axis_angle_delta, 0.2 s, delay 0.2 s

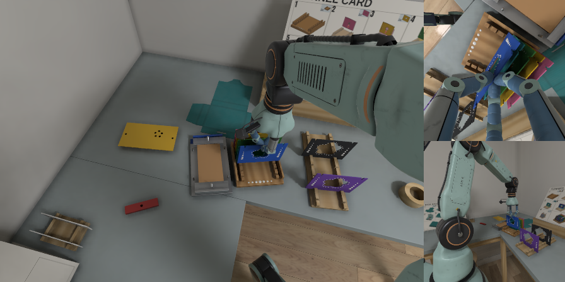R 355 -174 136, 1 0 -100, 85 -52 1, 0, tips 0 -10 146, 5 4 146, -7 4 146. Base. Camera 168 127 638, 45 -32 -83, -58 -81 0

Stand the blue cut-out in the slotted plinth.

position: -0.1 0.0 -0.6; rotation: 0.70 -0.04 0.71 0.7; gripper: 0.0; thumb: 0.0 0.7 -0.3; index: -0.8 -0.5 -0.5; middle: 0.8 -0.5 -0.5
base: 0.0 0.0 0.0
